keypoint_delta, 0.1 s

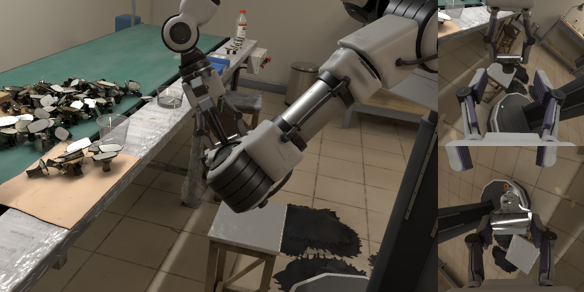R 55 360 788, 50 84 -23, -87 48 -12, 54. L 59 339 709, 0 26 97, 87 -48 13, 69. Camera 590, 5 43 90, 99 -11 0

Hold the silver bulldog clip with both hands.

R500500500491505499508495502 L500509526500500501500500501
